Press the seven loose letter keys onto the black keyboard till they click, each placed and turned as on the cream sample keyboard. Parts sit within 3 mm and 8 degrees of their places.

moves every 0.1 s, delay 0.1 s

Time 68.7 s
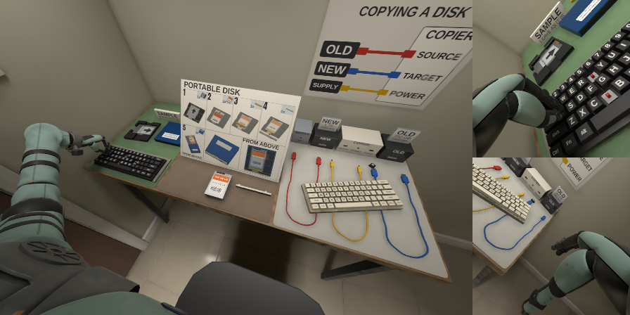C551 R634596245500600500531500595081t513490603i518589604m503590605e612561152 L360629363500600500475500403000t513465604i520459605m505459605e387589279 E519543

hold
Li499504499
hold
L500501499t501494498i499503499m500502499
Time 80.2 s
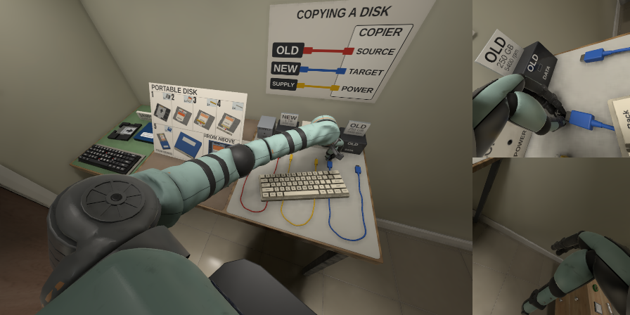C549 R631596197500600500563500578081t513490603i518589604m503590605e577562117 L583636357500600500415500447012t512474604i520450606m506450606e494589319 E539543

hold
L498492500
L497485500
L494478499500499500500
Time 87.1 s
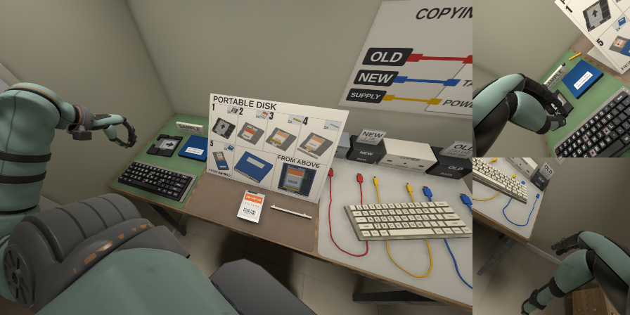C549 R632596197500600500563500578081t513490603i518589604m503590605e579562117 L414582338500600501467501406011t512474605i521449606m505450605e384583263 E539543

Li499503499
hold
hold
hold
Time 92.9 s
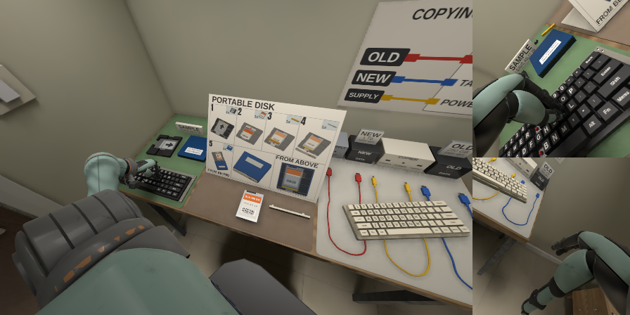C549 R632596197500600500563500578081t513490603i518589604m503590605e578562118 L413630338500600500465500406000t512465605i520459605m505457605e415618254 E539543

L500503500501502500500t501495498i500502499m500503499
L500503500500504500500
L500504500t501491498i500503499m500503499
L500504500
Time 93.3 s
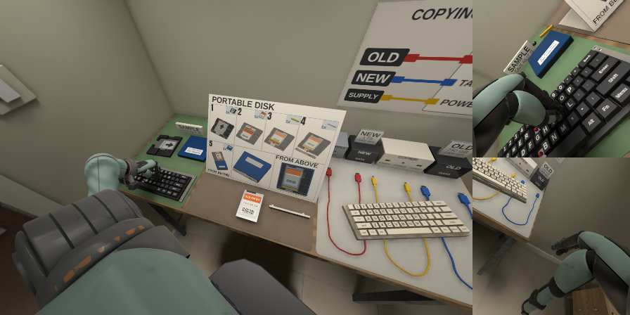C549 R632597197500600500563500578081t513490603i518589604m503590605e578562118 L413631339500600500462500407000t512465605i520460605m505458605e415619255 E539543

hold
L500504501t502491497i499502499
L500504501e506504501
hold
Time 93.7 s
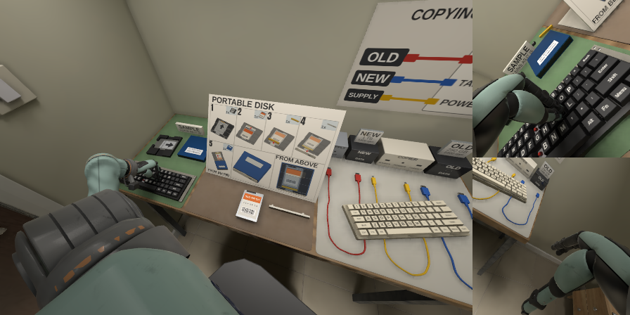C549 R632597197500600500563500578081t513490603i518589604m503590605e578562118 L413631339499600500462500407000t512465605i520460605m505459605e415618255 E539543

hold
L500504501500500499500
hold
hold
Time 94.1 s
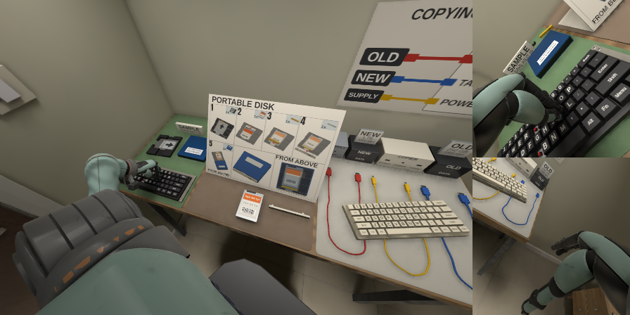C549 R632597197500600500563500578081t513490603i518589604m503590605e578562118 L413631339500600500462500407000t512465605i520461604m505459604e416619255 E539543

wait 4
Lt502492497
hold
hold
Lt502492497i500501500m499501500
hold
hold
L500496501t502494498i500499500m500499500
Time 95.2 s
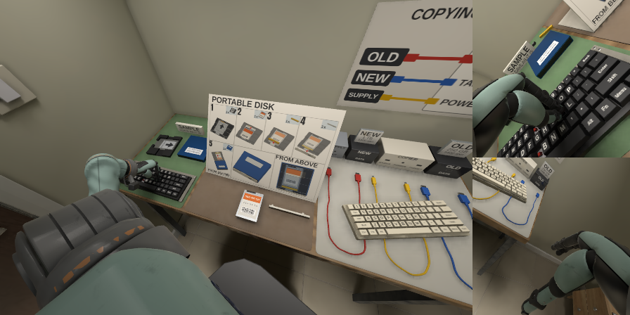C549 R632597197500600500563500578081t513490603i518589604m503590605e578562118 L413631339500600500462500407000t512465605i520461605m505459604e416619255 E539543

L500486501500501500500t502503499i501492501m500493501
L500471502500504500500t501513500i501485501m501486501
L502461506500506500500t501516500i500484500m501485500e468479515
L511463522500508499500t500512500i500487499e472479533
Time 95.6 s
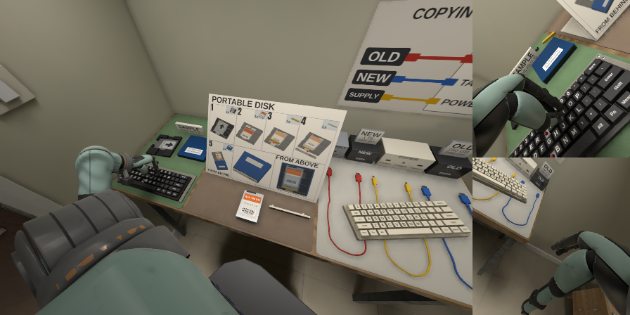C549 R632596197500600500563500578081t513490603i518589604m503590605e578562118 L414619339499600500457500410014t513474604i521449606m505446606e406613258 E539543

L519470539500510499500e480481549
L525483549500510500500i500496500e494486556
L527494554500510500500e508492557
L528498556501510500500e517494557
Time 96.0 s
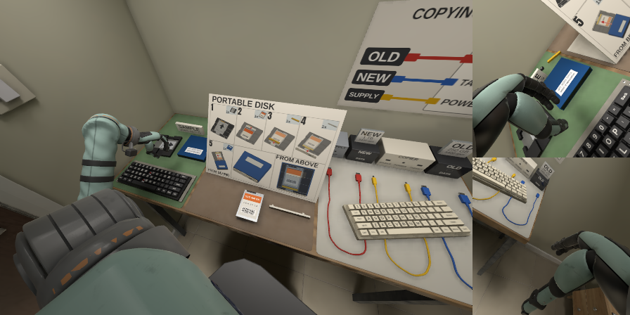C549 R632596197500600500563500578081t513490603i518589604m503590605e578562118 L424612360500600499444499417026t513480604i520441605m506441605e402606282 E539543

L529499556501509500500e522493556
L528498556501509500500e527490554
L528498555502508500500e531487551
L529499555502505500500e534485548
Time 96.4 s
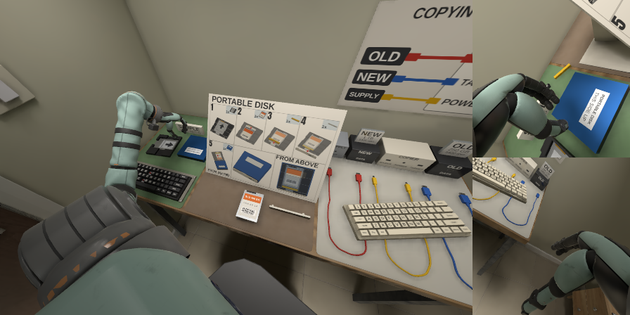C549 R632596197500600500563500578081t513490603i518589604m503590605e578562117 L435611382500600499434499425026t513480604i520441605m506441605e410602300 E539543

L529499555e537482545
L529499555e540478543
L528501554
L525514547
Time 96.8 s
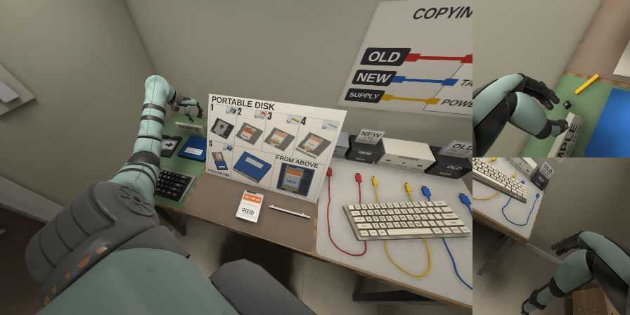C549 R632596197500600500563500578081t513490603i518589604m503590605e578562117 L448612406501600499432499427026t513480604i520441605m506441605e426593321 E539543

L520527538
L512534521
L505533507
L502525501
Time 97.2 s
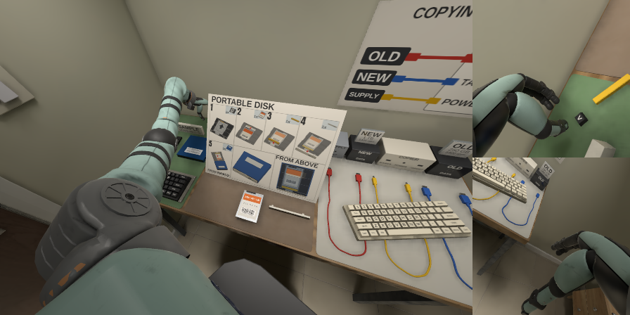C549 R632596197500600500563500578081t513490603i518589604m503590605e578562117 L454626420501600499432500427026t513480604i520441605m506441605e440582333 E539543

L501515499
L500507499
hold
hold
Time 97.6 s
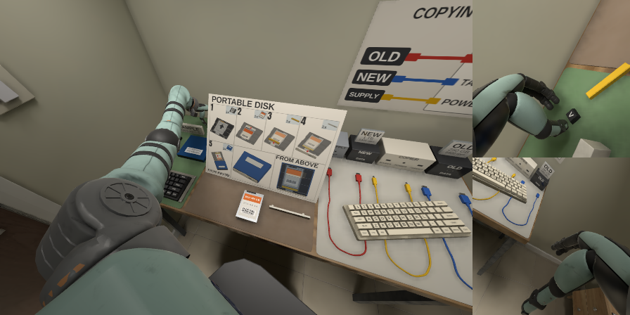C549 R632596197500600500563500578081t513490603i518589604m503590605e578562117 L455630420500600500432500427026t513480604i520441605m506441605e441582333 E539543

hold
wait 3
L500498498
hold
hold
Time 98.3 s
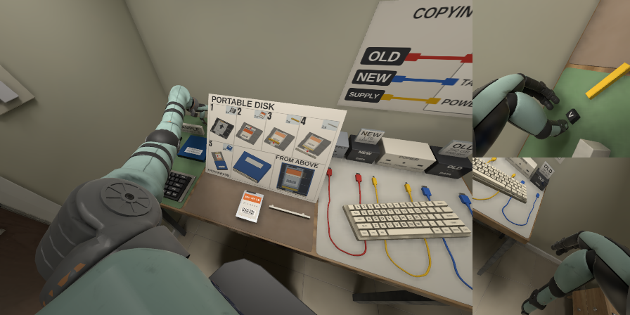C549 R632596197500600500563500578081t513490603i518589604m503590605e578562117 L455630420500600500432500427026t513480604i520441605m506441605e441583332 E539543

L500500498t500498500i500502500m500502500
L501502497t500497500m500501500
L501505495t500499500m500501500
L501508495t500498500i499502500m500501500
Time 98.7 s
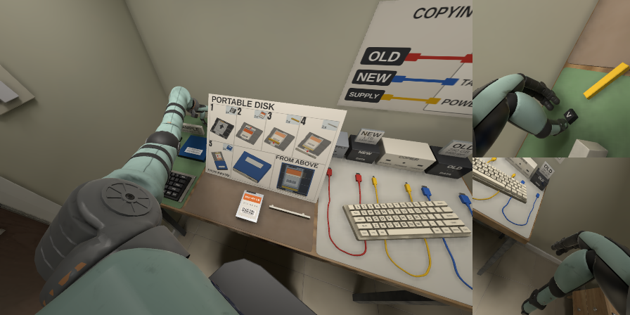C549 R632596197500600500563500578081t513490603i518589604m503590605e578562117 L455631419500600500432500427023t513478604i520443605m506442605e441584332 E539543

L501509496t500494499i499504499m500504499
L500508497t500499500i500501500m500501500
L500505498t500502500i500499500m500499500
L500503499t500503501m500498501
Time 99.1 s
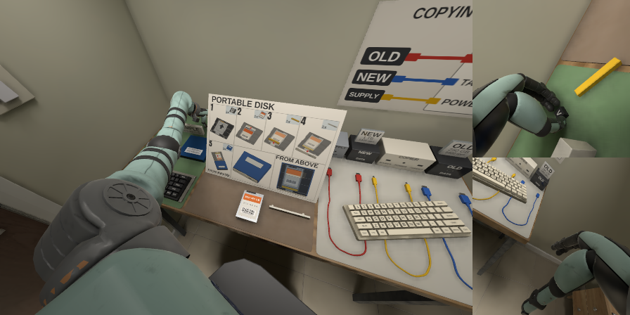C549 R632596197500600500563500578081t513490603i518589604m503590605e578562117 L455636418500600500432500427019t513476604i520445605m506444605e441586330 E539543

hold
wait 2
Lt500497500i500502500m500503500
Lt500495500i500504500m500505500
Li500505500m500505500
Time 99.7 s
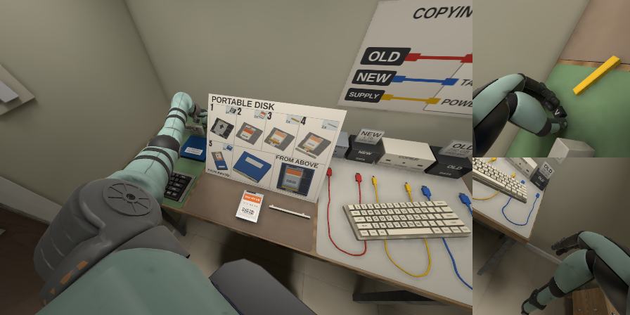C549 R632596197500600500563500578081t513490603i518589604m503590605e578562117 L455636418500600500432500427020t513477605i520445605m506444605e441586331 E539543

Lt500495500i500505500m500505500
Lt500495500i500505500m500506500
Lt500499500i501500500m500504500
Lt500495498i500501499m500502498
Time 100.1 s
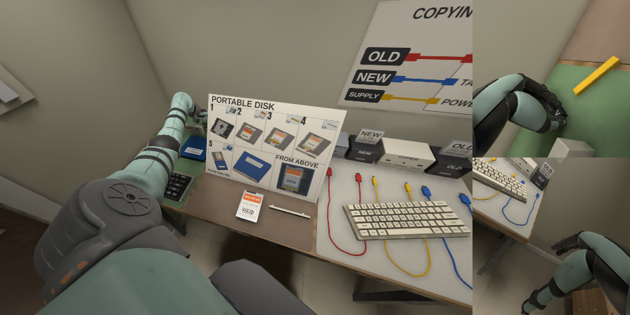C549 R632596197500600500563500578081t513490603i518589604m503590605e578562117 L456636418500600500432500427012t513475605i520449606m506450606e441586331 E539543

Lt500493498i499502499
L499498499t500491497i499504499m499503498
L499493500t500492498
L499487499
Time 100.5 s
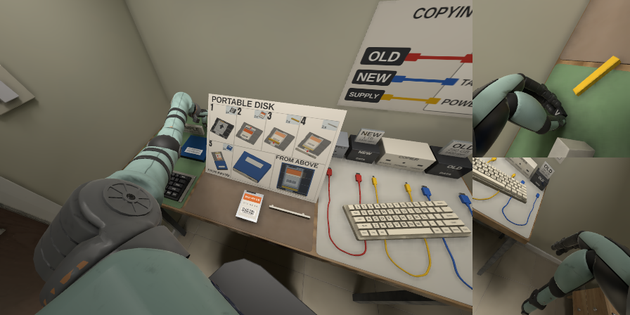C549 R632596197500600500563500578081t513490603i518589604m503590605e578562117 L455635418500600500432500427011t513473604i520449605m505449605e441586331 E539543

L499478498
L499470497500501500500
L497461493500503500500
L495456488500507500500
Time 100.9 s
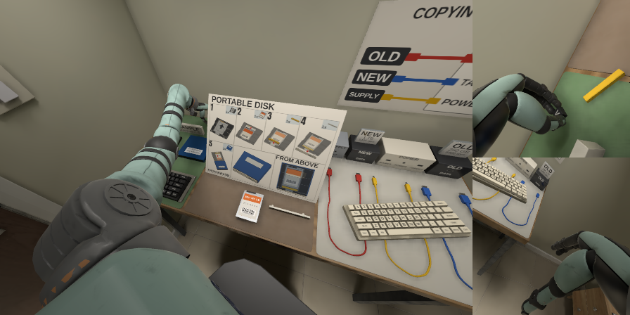C549 R632596197500600500563500578081t513490603i518589604m503590605e578562117 L455625417500600500431500428011t513473605i520449605m505449605e439586330 E539543

L494461485499514499500
L493468484499520499500
L494474484499523500500
L494478485499524500500
